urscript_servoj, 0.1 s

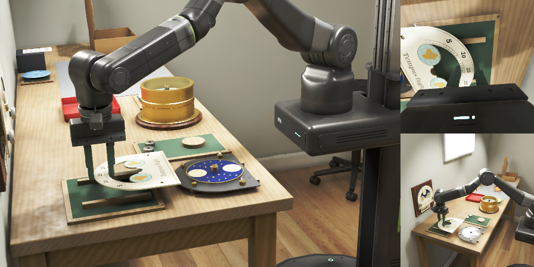R joints -27 67 40 0 72 -63, 724 267 58, 1 0 -100, 100 1 1, 32. Torso joints 503. Base. Camera 803 1441 564, -23 -91 -35, -96 26 -4
servoj([-0.4755, 1.1750, 0.6908, -0.0080, 1.2635, -1.1010])
rq_move(181)
set_torso([0.503])
set_base([0.000, 0.000, 0.0000])

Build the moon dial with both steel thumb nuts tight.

servoj([-0.5095, 1.0669, 0.9194, -0.0055, 1.1525, -1.0676])
rq_move(204)
set_base([0.000, 0.000, -0.0001])
